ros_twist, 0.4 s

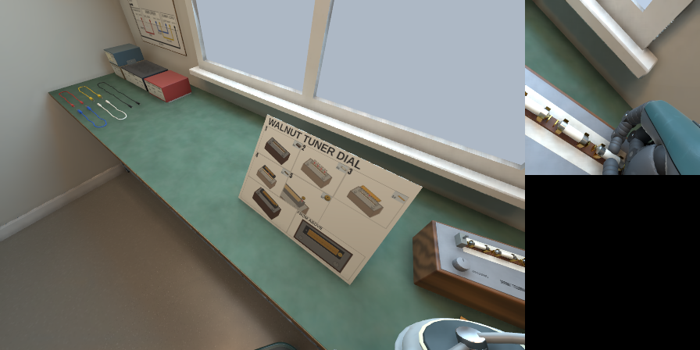R 104 -688 912, 0 0 -100, 76 -65 0, 0, tips 18 35 106, 20 54 107, 7 45 62, -10 43 55, -22 41 51. Base. Camera 127 -26 1390, 66 -17 -73, -26 -97 0

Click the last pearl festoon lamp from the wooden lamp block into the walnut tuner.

twist: {linear: {x: 0.000, y: 0.003, z: 0.006}, angular: {x: 0.00, y: 0.00, z: 0.00}}
gripper: {position: 0.000}
thumb: {thumb_x: 0.000, thumb_y: 0.000, thumb_z: 0.000}
index: {index_x: 0.000, index_y: 0.000, index_z: 0.000}
middle: {middle_x: 0.000, middle_y: 0.000, middle_z: 0.000}
ring: {ring_x: 0.000, ring_y: 0.000, ring_z: 0.000}
little: {little_x: 0.000, little_y: 0.000, little_z: 0.000}
cmd_vel: {linear: {x: 0.000, y: 0.000}, angular: {z: 0.000}}
